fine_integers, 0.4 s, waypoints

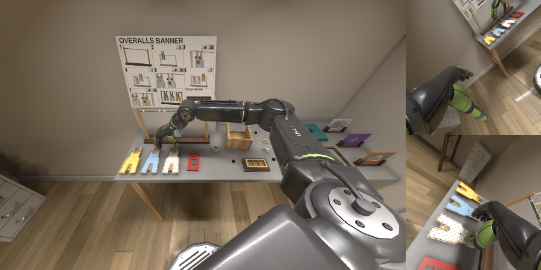R 523 -101 93, -2 0 -100, 58 82 -1, 59, tips 15 12 125, 21 85 126, 4 88 125, -12 87 122, -28 89 109. L 328 483 239, 0 -1 -100, -81 58 -1, 96, tips 15 12 123, 21 -106 124, 4 -106 125, -13 -107 122, -28 -104 102. Base. Head -30 44. Camera 94 -39 564, 62 -36 -69, -49 -87 0
52306,-10115,9304,-9488,-29776,102,5914,1541,1231,12465,2088,8514,12564,408,8776,12513,-1240,8714,12168,-2759,8903,10906,32831,48335,23868,14325,-27949,149,9600,1505,1200,12308,2109,-10565,12424,399,-10618,12530,-1253,-10690,12154,-2814,-10436,10223,0,0,0,-5166,7674

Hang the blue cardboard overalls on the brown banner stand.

57502,-3734,5064,-7366,-30470,57,6366,1541,731,12465,2088,8614,12564,407,8603,12539,-1248,8779,12165,-2745,8854,10883,32816,48320,23886,14330,-27955,168,9600,1505,1200,12308,2109,-10565,12424,399,-10618,12530,-1253,-10691,12154,-2814,-10436,10222,12,3,4,-5161,7671
